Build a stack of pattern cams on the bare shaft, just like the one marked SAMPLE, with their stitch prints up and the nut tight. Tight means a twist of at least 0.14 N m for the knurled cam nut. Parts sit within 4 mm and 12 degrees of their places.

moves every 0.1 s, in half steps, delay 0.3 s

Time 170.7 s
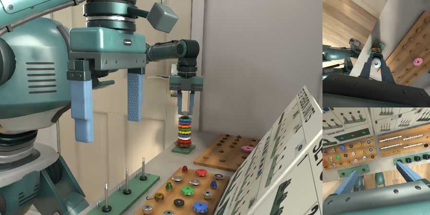C511 R482528344500600500460500408110e437506294 L521551482501600500594500467026e475503541

L499502497497616501500
L499500497499616502500
L498502499499616502500
L498502499499616502500
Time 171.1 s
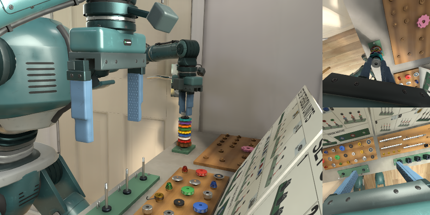C511 R482528344500600500460500408110e437506294 L521551482501600500538500408026e475503541

L498502499499616502500
L498502499499608502514
L498500499499568502507
L500500500499526502500
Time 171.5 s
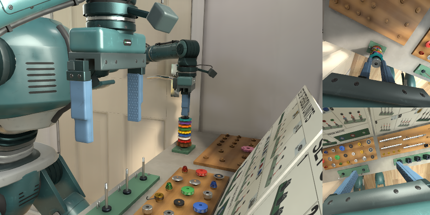C511 R482528344500600500460500408110e437506294 L521551482501600500457501410026e475503541

hold
L500500500500492500500
L500500500500450500500
L500500500500406500500e501506503
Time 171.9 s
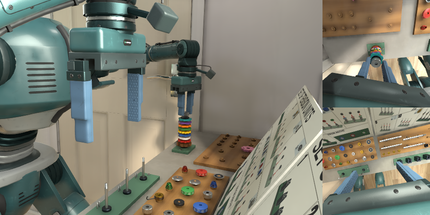C511 R482528344500600500460500408110e437506294 L521552482500600500431500427033e475503541

L499500502500382500500
L500500500501378498500
L500500500502378501500
L500500500502378501500
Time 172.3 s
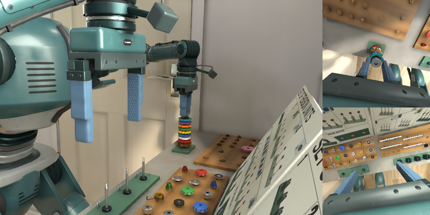C511 R482528344500600500460500408110e437506294 L521552482500600499481499402033e475504541

L500500500502378501500
L500500500503378499500
L500500500503378499500
L500500500500378500500
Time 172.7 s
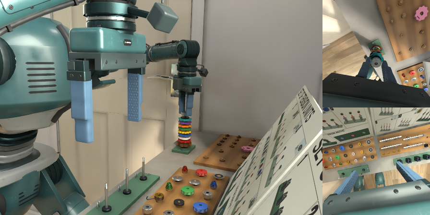C511 R482528344500600500460500408110e437506294 L521552482500600500572500431033e475503541

L500500500500378500500
L500500500502378501500e503506502
L500500500503378499500
L500500500501378498500
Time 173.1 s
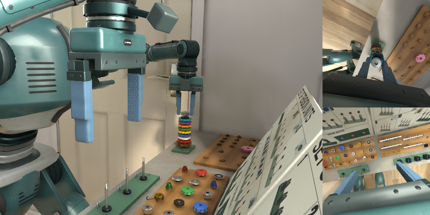C511 R482528344500600500460500408110e437506294 L521552482500600500599500512033e475502541

L500500500500378500500
L500500500502378501500
L500500500502378501500
L500500500500378500500
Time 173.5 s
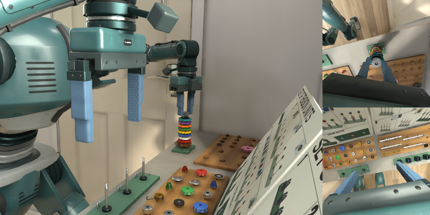C511 R482528344500600500460500408110e437506294 L521552482500600500553500585033e475503541

L500500500501378498500
L500500500503378499500
L500500500502378501500
L500500500500378500500e502506501
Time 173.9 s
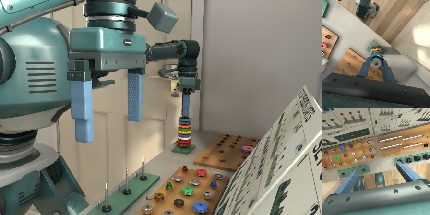C511 R482528344500600500460500408110e437506294 L521552482500600500478500598033e475503541

L500500500501378498500
L500500500501378498500
L500500500500378500500
L500500500500386500482
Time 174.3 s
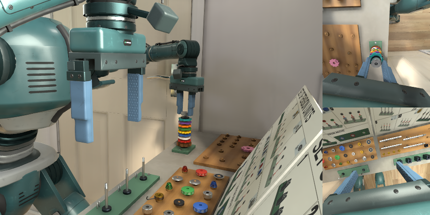C511 R482528344500600500460500408110e437506294 L521552482500600500406500534033e475503541

L500500500500426500500
hold
L500500500500496500500
hold
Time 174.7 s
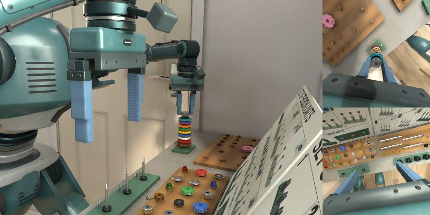C511 R482528344500600500460500408110e437506294 L521552482500600500405500470027e475503541

hold
L500500500500550500500
L500500500500598500500
L500500500500620500500
L500500500499616502500
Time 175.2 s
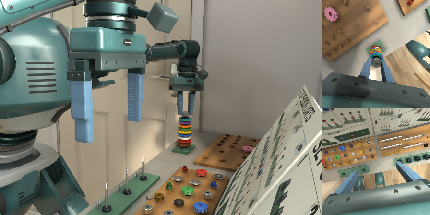C511 R482528344500600500460500408110e437506294 L521552482500600500402500482027e475503541

L500500500499590502500
L500500500500560500500
L500500500500544500500
L500500500500540500500
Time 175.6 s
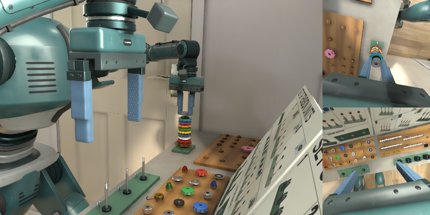C511 R482528344500600500460500408110e437506294 L521552482500600500421500561027e475503541

L500500500500540500500
L500500500499546502500
L500500500497572501500e502508501
L500500500497602501500
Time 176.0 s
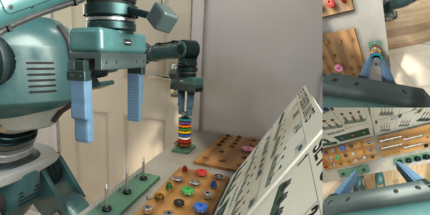C511 R482528344500600500460500408110e437506294 L521552482500600501443499582027e475502541

L500500500498618499500
L500500500498622499500
L500500500497622501500
L500500500499622502500
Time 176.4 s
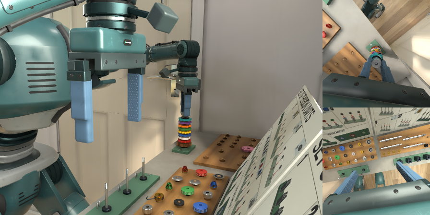C511 R482528344500600500460500408110e437506294 L521552482500600500502500600026e475503541

L500500500499622502500
L500500500497622501500
L500500500497622501500
L498500499499624502500
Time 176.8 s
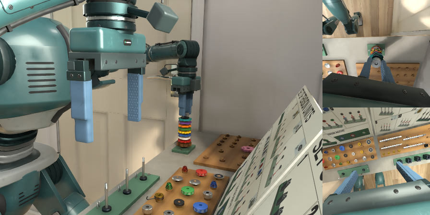C511 R482528344500600500460500408110e437506294 L521552482500600500585500553026e475503541

L498500499500622500500
L498500499499622502500
L498500499499622502500e503508502
L498500499499622502500
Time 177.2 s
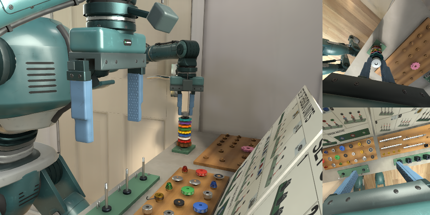C511 R482528344500600500460500408110e437506294 L521552482501600500595499467026e475503541

L498500499499622502500
L498500499497622501500
L498500499497624501500
L498500499497624501500
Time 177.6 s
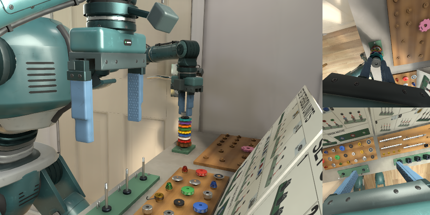C511 R482528344500600500460500408110e437506294 L521552482500600500545500410026e475503541

L498500499497622501500
L498500499497614501515
L498500499499574502506
hold
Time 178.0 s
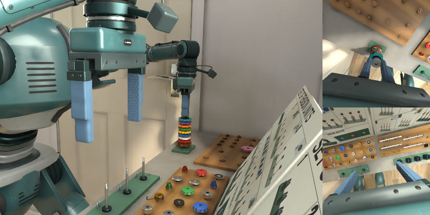C511 R482528344499600500460500408110e437506294 L521552482500600500458500409026e475503541

L502500501500504500500
L502500501500492500500
L500500500500450500500
L500500500500406500500
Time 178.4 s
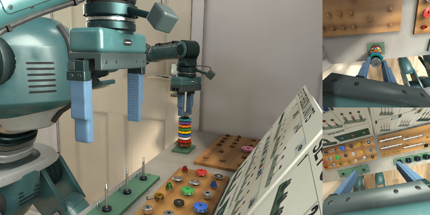C511 R482528344500600500460500408110e437506294 L521552482500600500431500427032e475503541

L500500500501382498500
L500500500501378498500e502506501
L500500500502378501500
L500500500502378501500
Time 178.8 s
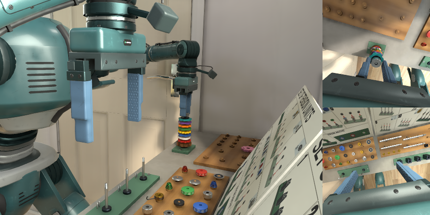C511 R482528344500600500460500408110e437506294 L521552482500600500492500400032e475503541

L500500500502378501500
L500500500501378498500
L500500500501378498500
L500500500502378501500
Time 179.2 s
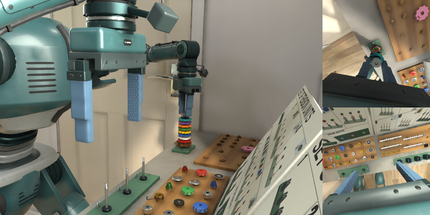C511 R482528344500600500460500408110e437506294 L521552482500600500572500431032e475503541

L500500500502378501500
L500500500500378500500
L500500500501378498500
L500500500502378501500
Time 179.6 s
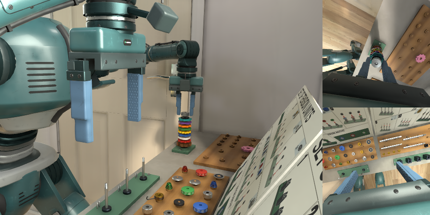C511 R482528344500600500460500408110e437506294 L521552482500600500600500501032e475503541

L500500500502378501500e504506500
L500500500500378500500
L500500500501378498500
L500500500502378501500
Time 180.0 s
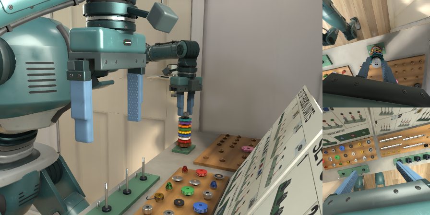C511 R482528344500600500460500408110e437506294 L521552482500600500562500578032e475503541

L501500498502378501500
L500500500500378500500
L500500500501378498500
L500500500503378499500
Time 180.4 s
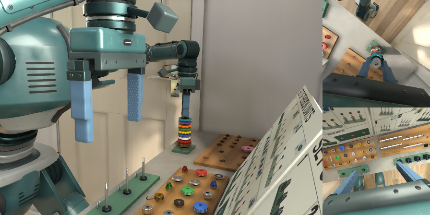C511 R482528344500600500460500408110e437506294 L521552482500600500478500598032e475503541

L500500500502378501500
L500500500500376500500e502506501
L500500500501376498500
L500500500501386498483
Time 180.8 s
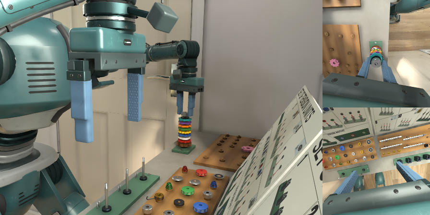C511 R482528344500600500460500408110e437506294 L521552482499600500406499534032e475502541

L500500500500428500500
L500498500500472500500
hold
hold
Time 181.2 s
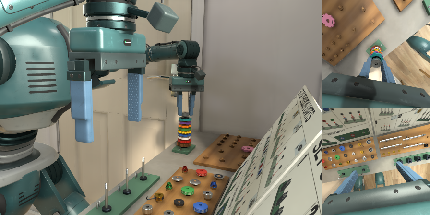C511 R482528344500600500460500408110e437506294 L521552482500600500404500471027e475503541

hold
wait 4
L500498500500550500500
L500498500499600502500
L500498500499620502500
